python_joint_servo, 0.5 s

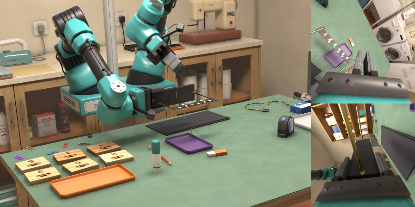R joints 9 59 68 66 88 143, 698 -140 931, -7 100 -1, 0 -1 -100, 60. L joints -32 63 47 108 -55 114, 815 -135 1066, 79 26 -56, 57 -65 50, 8. Camera 2222 -937 1401, -86 44 -27, 47 88 -5
right.servo_j([0.155, 1.024, 1.186, 1.150, 1.533, 2.498])
right.gripper.move(0.060)
left.servo_j([-0.554, 1.107, 0.825, 1.880, -0.966, 1.992])
left.gripper.move(0.008)

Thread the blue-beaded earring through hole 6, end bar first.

right.servo_j([0.156, 1.025, 1.185, 1.156, 1.539, 2.494])
right.gripper.move(0.050)
left.servo_j([-0.549, 1.103, 0.830, 1.878, -0.961, 1.992])
left.gripper.move(0.007)
